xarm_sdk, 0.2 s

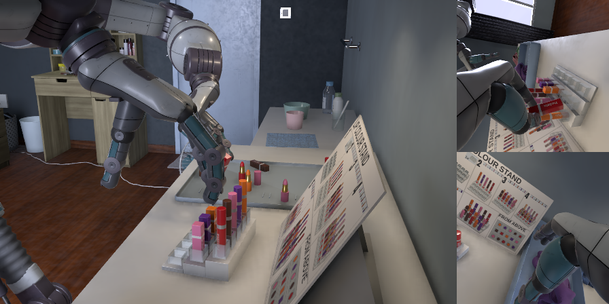R 581 -280 253, 0 0 -100, 100 0 0, 119, tips 21 -14 152, 30 130 154, 6 130 155. L 569 96 171, 64 -27 -72, 36 93 -4, 4, tips 21 -41 153, 24 -73 155, 9 -56 79. Base. Camera 793 -796 462, -22 93 -30, 97 23 0
right.set_servo_cartesian([581.2, -280.2, 252.8, 179.9, 0.1, 90.0])
right.set_gripper_position(850)
right.move_thumb(21.3, -13.6, 151.9)
right.move_index(29.9, 129.6, 153.6)
right.move_middle(5.7, 130.3, 154.5)
left.set_servo_cartesian([568.6, 95.8, 170.9, -177.2, 44.2, 161.1])
left.set_gripper_position(27)
left.move_thumb(21.2, -40.6, 152.9)
left.move_index(23.9, -73.4, 154.9)
left.move_middle(8.5, -56.1, 79.0)
base.move(0.0, 0.0, 0.0)

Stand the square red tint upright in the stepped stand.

right.set_servo_cartesian([581.5, -280.1, 252.5, 180.0, 0.0, 90.0])
right.move_thumb(21.2, -13.5, 151.9)
right.move_index(30.0, 129.5, 153.6)
left.set_servo_cartesian([556.7, 83.5, 166.7, -172.3, 47.0, 168.8])
left.set_gripper_position(0)
left.move_thumb(23.2, -53.8, 149.0)
left.move_index(26.0, -60.7, 150.8)
left.move_middle(8.5, -56.2, 79.0)
base.move(0.0, -0.1, 0.0)
